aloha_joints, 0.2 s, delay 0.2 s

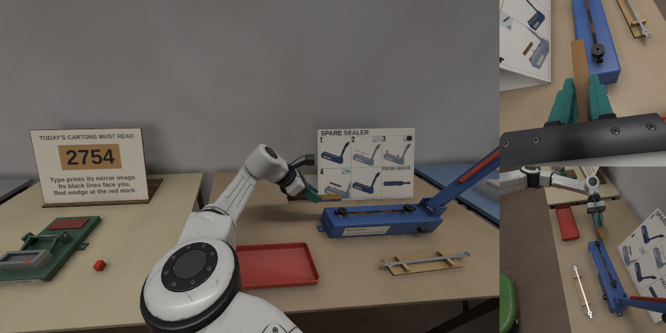R joints -44 78 97 68 -135 -68 -93, 897 -97 134, -8 -79 -61, -99 11 -1, 21. Torso joints 349. Base. Camera 530 180 511, 83 -14 -54, -17 -99 0
[-0.762, 1.362, 1.692, 1.183, -2.352, -1.187, -1.621, 0.22, 0.349, 0.000, 0.000, 0.000]

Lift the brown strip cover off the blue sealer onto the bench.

[-0.764, 1.334, 1.698, 0.911, -2.388, -1.370, -1.411, 0.00, 0.349, 0.000, 0.000, 0.000]
